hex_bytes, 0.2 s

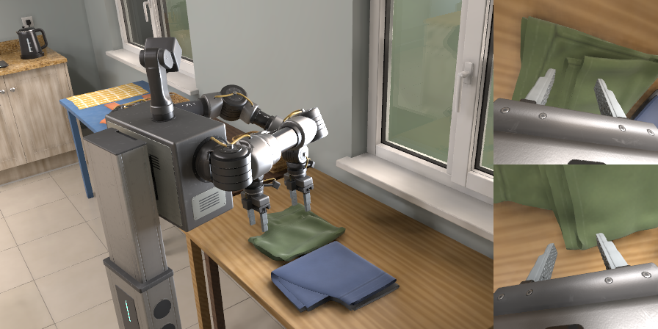R -36 1007 1622, 5 100 -7, 58 -9 -81, 64. L 125 1004 1736, 6 100 -6, 58 -9 -81, 64. Base. Camera 1836, -3 43 90, 100 8 0

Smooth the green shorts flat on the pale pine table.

7DE7EB82C7DE7F78376B37E482F83581A7CE8426BF800800800
